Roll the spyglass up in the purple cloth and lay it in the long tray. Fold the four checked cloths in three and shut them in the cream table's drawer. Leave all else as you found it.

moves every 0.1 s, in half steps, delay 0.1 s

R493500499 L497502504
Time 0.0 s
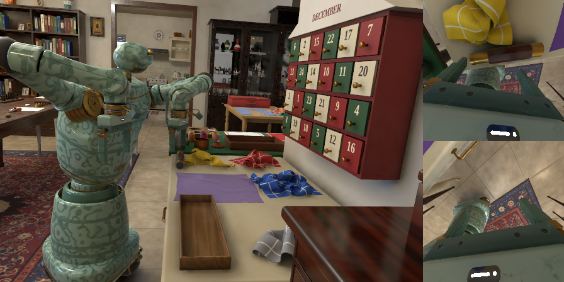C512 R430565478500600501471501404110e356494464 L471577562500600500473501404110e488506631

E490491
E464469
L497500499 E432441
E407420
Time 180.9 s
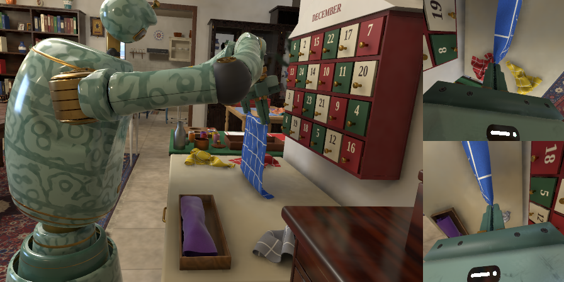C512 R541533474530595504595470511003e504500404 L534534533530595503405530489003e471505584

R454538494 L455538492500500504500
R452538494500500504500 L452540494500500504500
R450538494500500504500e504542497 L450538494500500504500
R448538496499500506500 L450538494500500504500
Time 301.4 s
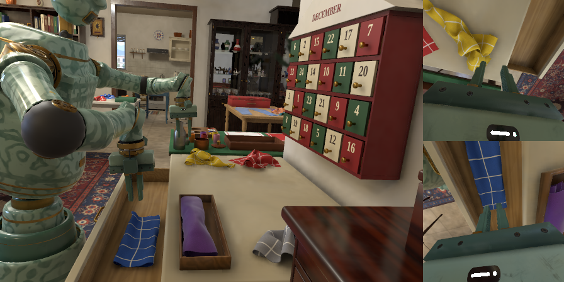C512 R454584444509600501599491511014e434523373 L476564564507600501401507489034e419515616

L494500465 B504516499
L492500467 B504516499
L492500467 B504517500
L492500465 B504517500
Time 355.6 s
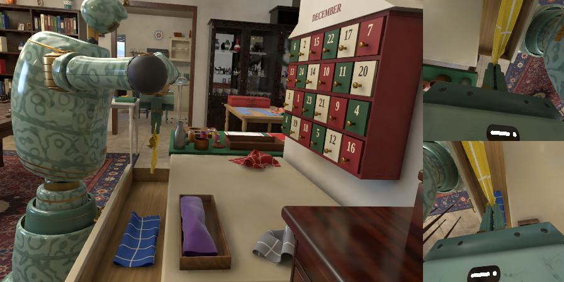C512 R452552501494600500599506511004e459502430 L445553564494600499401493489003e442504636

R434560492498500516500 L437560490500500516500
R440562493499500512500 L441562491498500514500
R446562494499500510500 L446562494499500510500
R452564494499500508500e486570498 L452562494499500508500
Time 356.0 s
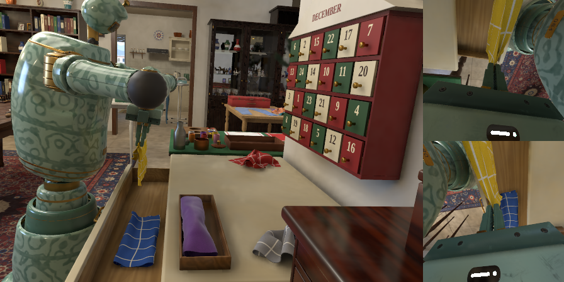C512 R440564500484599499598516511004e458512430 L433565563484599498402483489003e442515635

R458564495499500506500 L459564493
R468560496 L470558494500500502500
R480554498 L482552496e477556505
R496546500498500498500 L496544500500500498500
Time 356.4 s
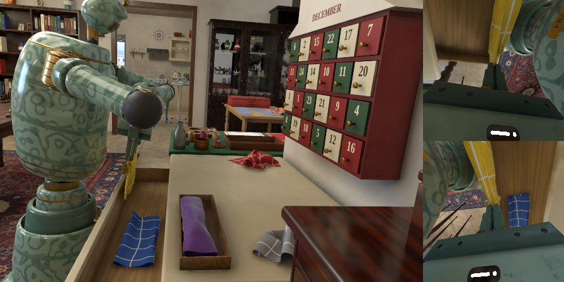C512 R434575499480598498597520511004e456521430 L427576562481598498402481489003e440523635

R506538501499500494500 L506538501501500494500
R514532504501498490500 L514534502505500491500
R520530502502500486500 L520530502512500487500
R524528503502500486500 L524528503514500488500
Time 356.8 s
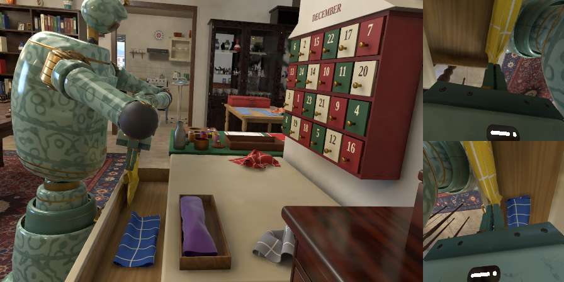C512 R435583500484599498598516511004e454527429 L428584563484599499402484489003e437530634

R526528503502500484500 L526528503516500486500
R526528503502500482500 L528528505516502486500
R528530503502500482500 L528528505518502484500
R528530503502500482500 L528528505518502482500
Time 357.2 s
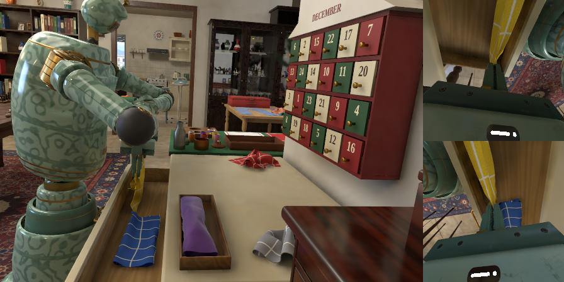C512 R442589500496600500599504511004e452532429 L435591564495599511401496489003e441531628

R528530503502500480500 L528530505520504482500
R528530503503500478500 L526530505520504484500
R528530503501500478500 L526530505520504482500
R528528503501500478500 L528528505520504482500
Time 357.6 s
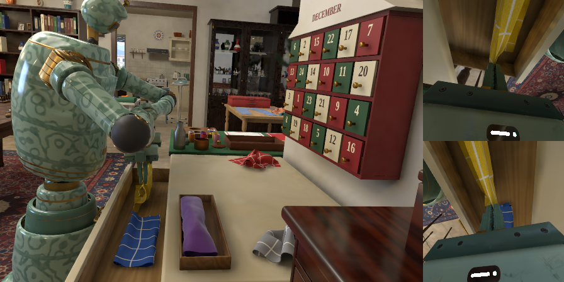C512 R447595501508600501599492511004e450535429 L440596565506597523401508491003e444531622

R528526503503500478500 L528526505522506481500e508516467
R526526503503500478500 L526524505522506483500
R524524503502500480500 L522522505520506484500
R518516502502500484500 L516516504516506488500
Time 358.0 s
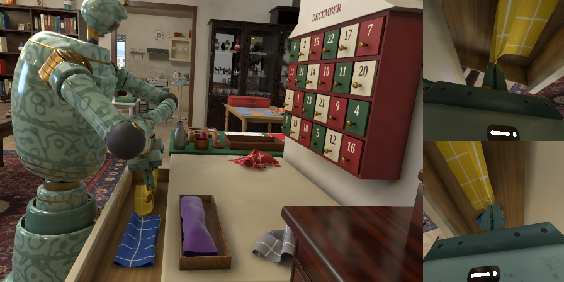C512 R454600502523597503597477511004e447540429 L447602566519591536402522497003e447533613

R510510499501500488500 L508510503511504491500
R504506498
L498502502502500498500
hold
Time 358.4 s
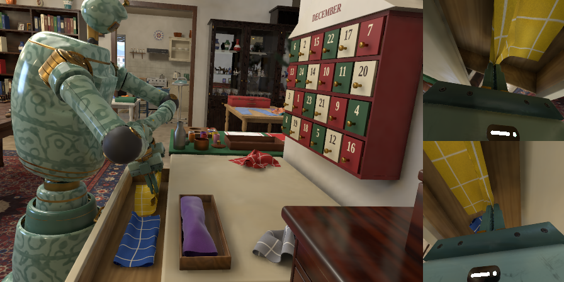C512 R457603502531595504595469510004e445542428 L450604566526586543404528502003e449533609

hold
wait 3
R500500498 L498500500 B498500500
R506500499 L504500500 B496500500
R510500501 L508500503 B493500500
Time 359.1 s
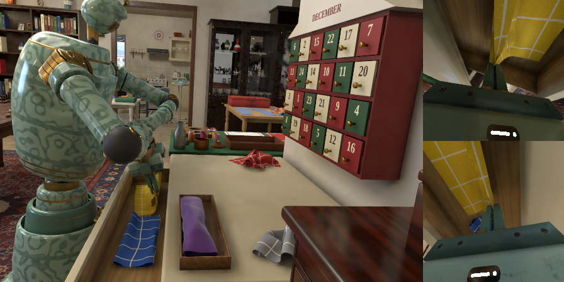C512 R457603502531595504595469511004e445542428 L450604566527586543404528503003e448533609

R516500502 L514500504 B490500501
R522500503 L518500504 B488499501
R524500503 L522500505 B486499500
R526500501 L524500503 B485500500
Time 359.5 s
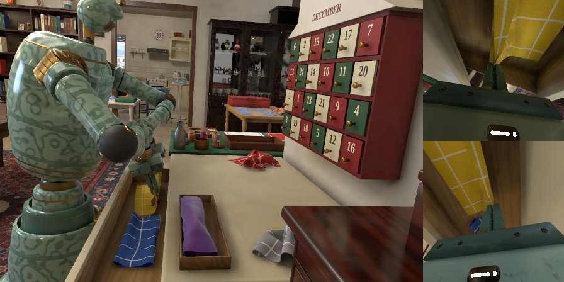C512 R457603502531595504595469511004e441541428 L450604566526586543404528502003e442533610

R524498501 L524500503 B485500501
R524500503 L522500505 B486499501
R524500503 L520500504 B487499501
R520500500 L516498504 B489500500
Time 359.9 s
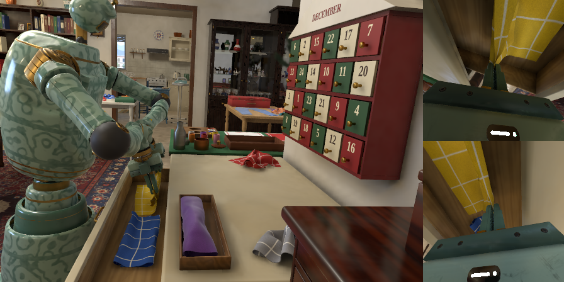C512 R457603502531595504594469511004e437540428 L450604566526586543404528502003e436533610

R512500501 L512500503 B492500500
R508500501 L508500503 B495500500
hold
hold
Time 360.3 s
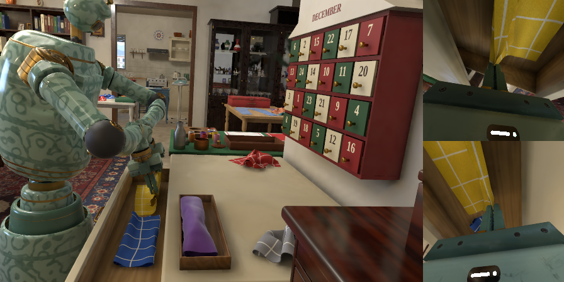C512 R457603502531595504594469511004e435539428 L450604566526586543404528502003e434533611

hold
R498500500500500496500 L496500500500502496500
R500500500501500492500 L494500499499502492500
R500504500502500486500 L492502499499504488500
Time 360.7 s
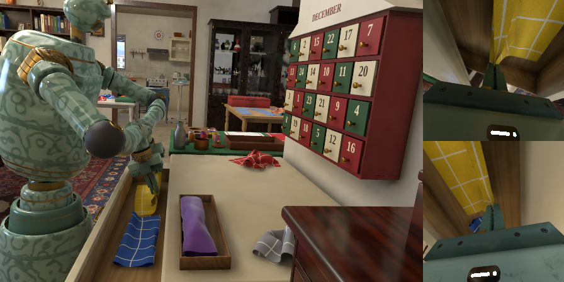C512 R457603502533594505594467511004e434539428 L450604566529586542405531503003e433533611

R502504500502500480500 L492504501498508482500
R504504499503500476500 L490504499499510478500
R504504499501502474500 L488502499499508476500
R504506499501502472500 L488504499499508476500
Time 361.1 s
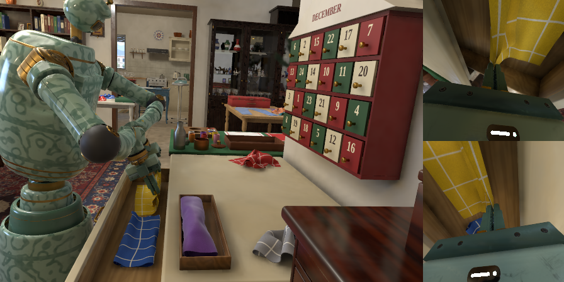C512 R459604502547588506587452510004e431543427 L449605566544581539411545508003e432536611

R502506500501500472500 L488504501499510478500
R502504500503500474500 L488504501499508478500
R504504500503500476500 L488502501498508480500
R502504498500502482500 L490502501500506484500
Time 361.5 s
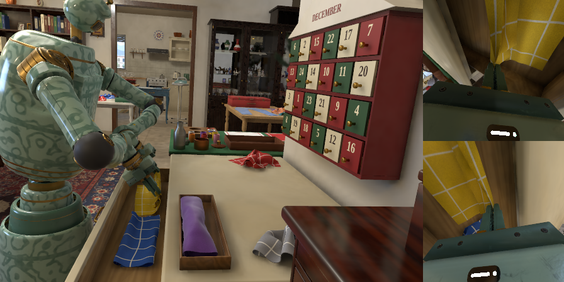C512 R460605502562578508578437509004e428547427 L448605566559573534420559513003e429540612

R500502498499500488500 L492500501499504490500
R500500500501500492500
R498502500 L490502503500500498500
hold
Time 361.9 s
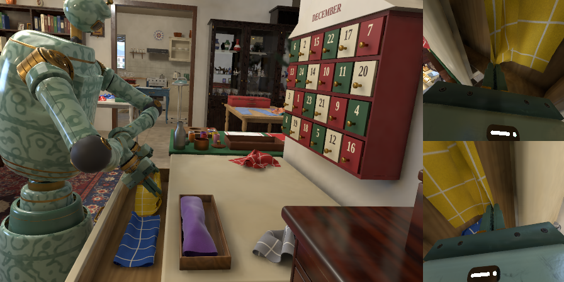C512 R460605502567574508574433508004e427549427 L448605566564570532424563515003e428542613

L492500501502498500500
hold
hold
R492500497498502502500 L488500502500498502500
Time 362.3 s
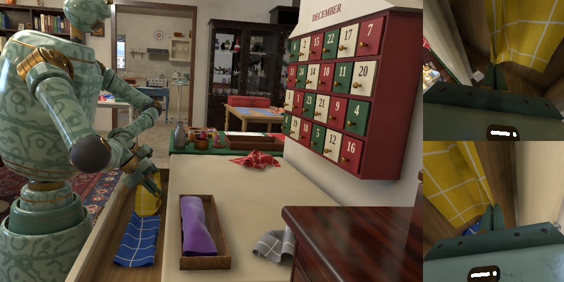C512 R460605502567574508574433508004e427549427 L448606566564570532424563515003e428542612

R486502496 L482500502
R478502497500500504500 L472500499498498504500
R472504495499500506500 L466502498497496508500
R468506494499500512500e510492503 L464506498494494513500
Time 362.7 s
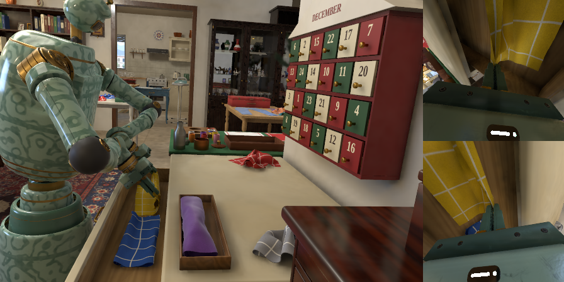C512 R457605502564576508576435509004e425549427 L444606565562572531422561513003e427543613

R468510496496502516500e513490506 L464510498490494515500
R474510497496502516500e513490506 L468510498490494513500
R480510498497500512500 L476508497495496511500
R490506497499500506500 L484506498
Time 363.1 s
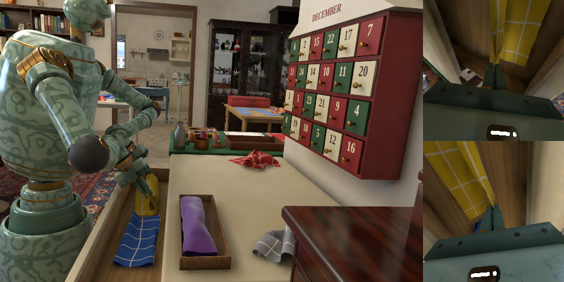C512 R452607501556582507582443510004e426549427 L439608565554579529417555507003e427543614

hold
L492500501500498502500
hold
hold
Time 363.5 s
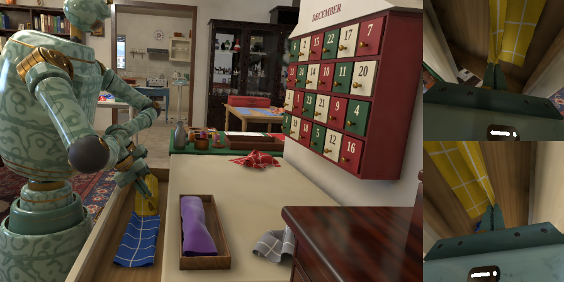C512 R452607501556583507582444509004e426549427 L439608564553580529416554506003e427543614

hold
R496504500498500502500 L492502501500498504500
R494508499498500504500 L488506501497498508500
R492514499499502506500 L484512500492496513500
R490520499499502508500 L482518498488494519500
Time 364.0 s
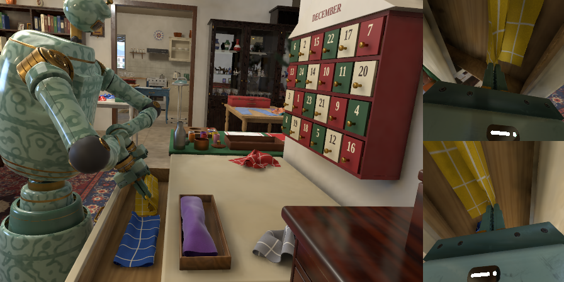C512 R451608501553584506584446509004e426549427 L438609564549583527413550504003e426543616

R488524499499500512500 L482522498487494523500
R486526496498500516500 L482524498487494525500
R486526496496500518500 L482524496487494525500
R484524498496500520500 L484524496487496523500
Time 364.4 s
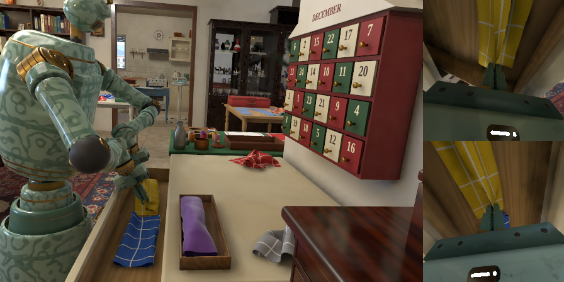C512 R449613501546589506588454510004e426549427 L436613564536591522407537497003e425542619

R486518498498500516500 L488520499490498519500
R488512499499500510500 L490514499492498513500
hold
hold
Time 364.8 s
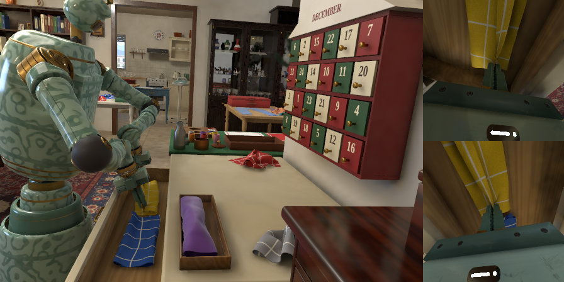C512 R447616501537593505592462511004e427548428 L434617564525596516404526493003e424541622

hold
hold
R496502500500500500516 L496500500500500500517
hold
hold
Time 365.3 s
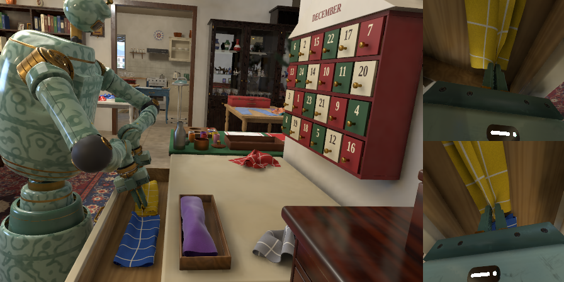C512 R447616501537593505592463510020e427548428 L434617564524596516404526493003e424541623

hold
hold
hold
hold
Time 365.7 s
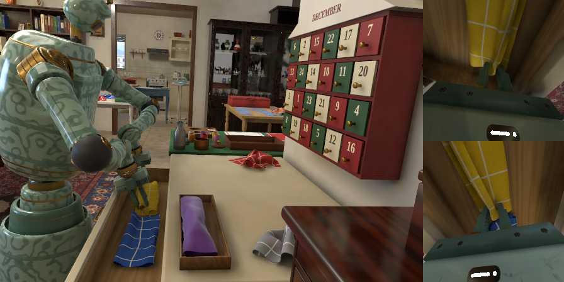C512 R447616501537593505592463510020e427548428 L434617564524596516404526493020e424541623

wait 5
R496504500
hold
hold
hold
R492502499498500500500 L492502499500500502500
R488502499498500504500 L488502499497500506500
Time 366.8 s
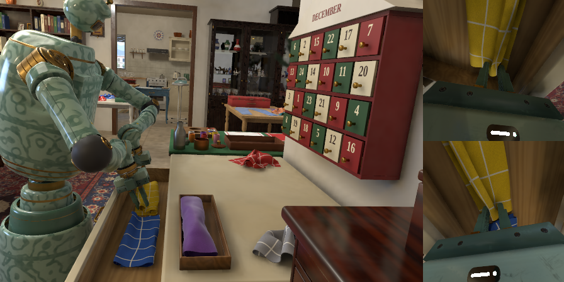C512 R447616501536593504592463510020e427548428 L434617564524596516404525493020e424541623

R480502498499500510500 L484500498495498509500
R476498497498500514500 L480496498492498513500
R472496497498500516500 L480494498490498515500
R474492497498500518500 L480492498488498515500
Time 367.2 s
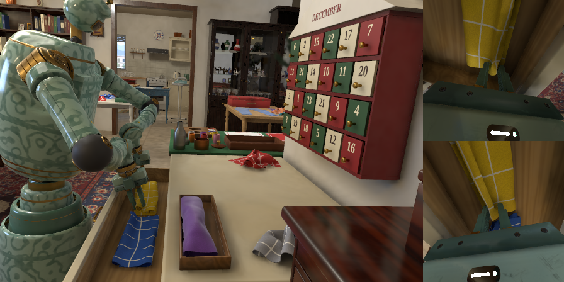C512 R443616500528596503595472511020e428548427 L431616563515598511402516490020e423540626

R476488497498500518500 L482488500488500517500
R480480500496500520500 L486482498488500515500
R488466499496500520500 L494468499490500513500
R494454501498500520500e533462506 L498454500492500513500
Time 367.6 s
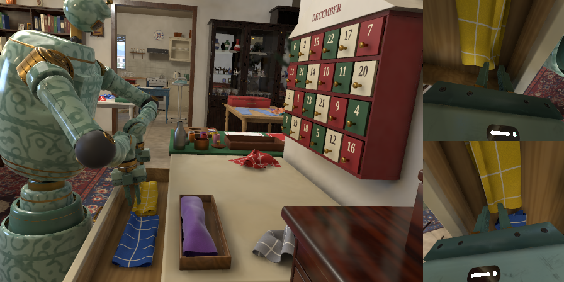C512 R439611500514599502598486511020e431544428 L428612563505600503401505489020e421537631

R498444500498500516500 L504444500495500509500
R504440500499500512500 L510440501
R514434502497500508500 L520436502500500502500
R522432503497500506500 L528432503
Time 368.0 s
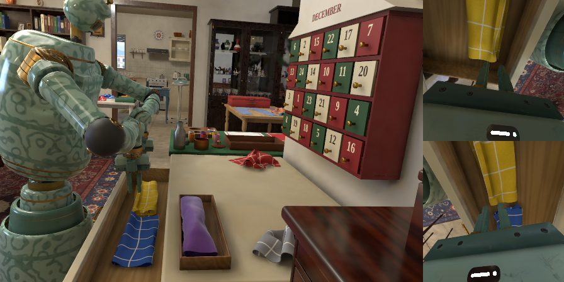C512 R441598500505600501599495511020e437535427 L431599563500600500401500489020e424527633

R530428504499500506500 L534430504
R534430504499500506500 L536430504
R528444503497500506500 L530444504
R518464504 L520464502
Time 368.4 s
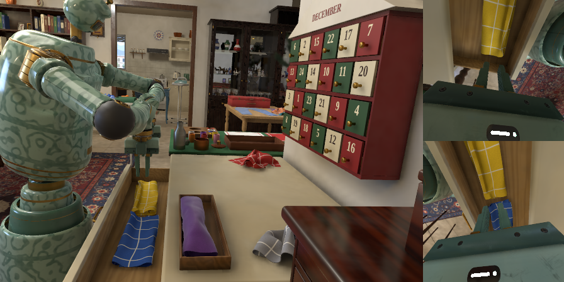C512 R447584500501600500599499511020e442525428 L439585564500600500401500489020e427516635

R508484503 L508484501
hold
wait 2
R496500500
hold
